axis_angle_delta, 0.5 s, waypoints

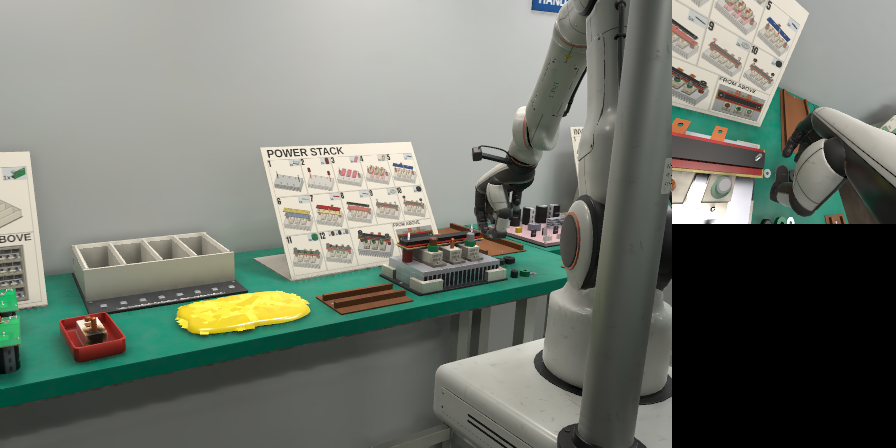R 579 -288 70, 0 1 -100, 93 -38 0, 6, tips 24 46 154, 25 86 156, 9 61 105, -14 57 93, -30 56 84. Base. Camera -399 670 398, 85 -48 -22, -49 -87 2

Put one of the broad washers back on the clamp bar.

position: -0.1 -0.5 -5.1; rotation: -0.86 -0.28 -0.42 1.2; gripper: 0.6; thumb: 0.0 0.1 0.1; index: 0.0 0.1 0.0; middle: 0.0 0.0 0.1; ring: 0.0 0.0 0.1; little: 0.0 0.0 0.1
base: 0.0 0.0 0.0
